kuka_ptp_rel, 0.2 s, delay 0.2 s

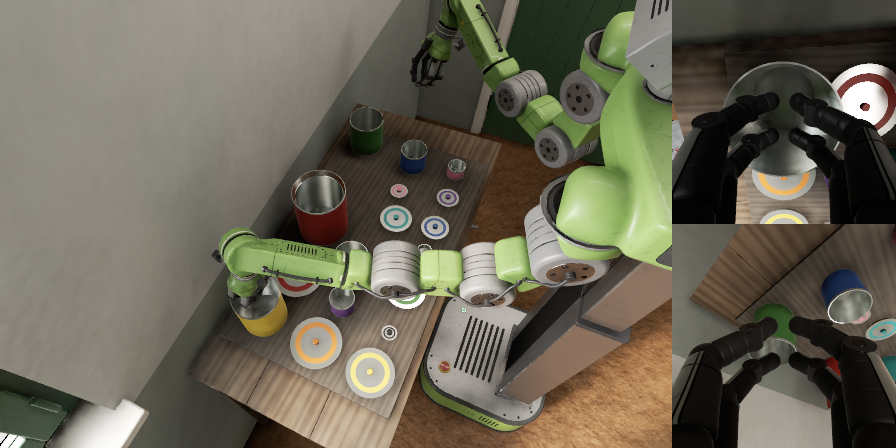R joints 38 5 79 33 86 -151 -104, 517 -419 241, 25 28 -93, -75 67 0, 9, tips 18 -12 146, 18 12 147, -18 12 146, -18 -12 146. L joints 19 35 42 28 147 115 -152, 673 380 168, 20 -2 -98, -10 -99 0, 8, tips 18 12 147, 18 -12 147, -18 -12 147, -18 12 147. Torso joints 781. Base. Camera 231 668 1167, 28 -46 -84, -90 -43 -6

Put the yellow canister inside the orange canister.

R: GRIP(8.2)
L: PTP_REL {A1 -0.05, A2 0.34, A3 -2.87, A4 0.03, A5 1.60, A6 -3.30, A7 1.63}
L: GRIP(7.7)
